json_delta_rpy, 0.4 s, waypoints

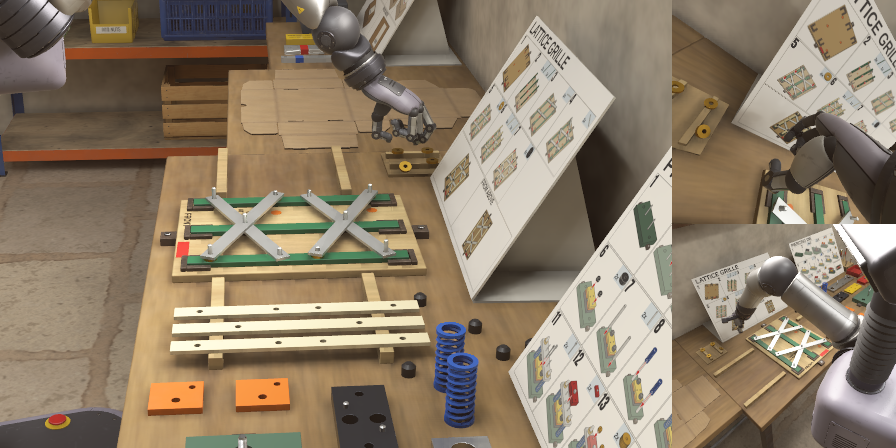R 592 -250 83, 6 9 -99, 80 -60 0, 18, tips 14 18 91, 14 61 92, 6 36 62, -9 34 55. Base. Camera -22 -1682 628, 31 86 -40, 94 -33 1

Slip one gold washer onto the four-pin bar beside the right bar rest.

{"arm": {"position": {"x": -1.5, "y": 0.1, "z": 1.4}, "rotation": {"roll": 0.0, "pitch": -0.1, "yaw": 0.0}, "thumb": {"thumb_x": 0.0, "thumb_y": -0.3, "thumb_z": 0.1}, "index": {"index_x": -0.6, "index_y": 0.1, "index_z": 0.2}, "middle": {"middle_x": 0.0, "middle_y": 0.0, "middle_z": 0.3}, "ring": {"ring_x": 0.0, "ring_y": 0.0, "ring_z": -0.1}}, "base": {"forward": 20.8, "left": 19.3, "turn_left": 0.1}}
